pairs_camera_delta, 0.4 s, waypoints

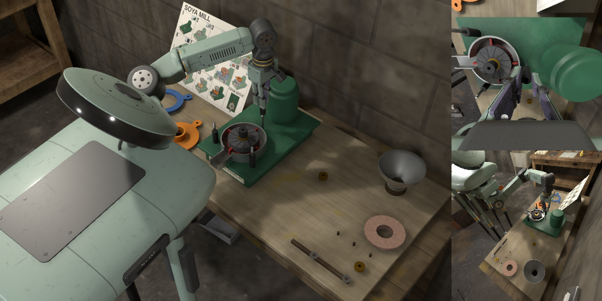R 118 -162 1617, 5 69 72, 70 -54 47, 17. Base. Camera 1285, -5 -69 -72

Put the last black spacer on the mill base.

position x=+0 y=+7 z=+8 grip=-17 | base forward=+0 left=+0 turn_left=+0.0
